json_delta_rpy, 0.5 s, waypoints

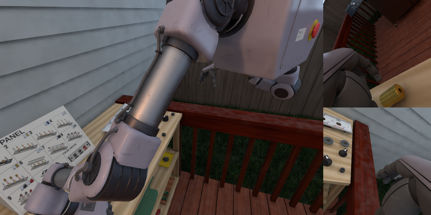R 399 -330 286, 0 0 -100, 100 0 0, 96, tips 15 -12 123, 26 105 124, 5 106 125, -16 106 122, -40 102 103. L 190 489 64, 18 -23 -96, 67 74 -5, 33, tips 15 -13 124, 23 -79 126, 5 -43 74, -11 -40 66, -27 -38 59. Base. Camera -200 514 686, 69 -54 -49, -64 -77 -4

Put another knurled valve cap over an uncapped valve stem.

{"right": {"position": {"x": 0.0, "y": -0.1, "z": 0.0}, "thumb": {"thumb_x": 0.0, "thumb_y": 0.1, "thumb_z": 0.0}}, "left": {"position": {"x": -9.9, "y": -3.5, "z": -37.8}, "rotation": {"roll": -0.1, "pitch": 0.0, "yaw": 0.5}, "grip": 0.20, "thumb": {"thumb_x": -0.6, "thumb_y": -8.1, "thumb_z": 0.0}, "index": {"index_x": -1.0, "index_y": 12.5, "index_z": 0.0}, "middle": {"middle_x": 0.0, "middle_y": 0.1, "middle_z": -0.5}, "ring": {"ring_x": -0.2, "ring_y": 0.5, "ring_z": -0.6}, "little": {"little_x": -0.3, "little_y": 0.1, "little_z": 0.1}}, "base": {"forward": 0.1, "left": 0.0, "turn_left": 0.0}}
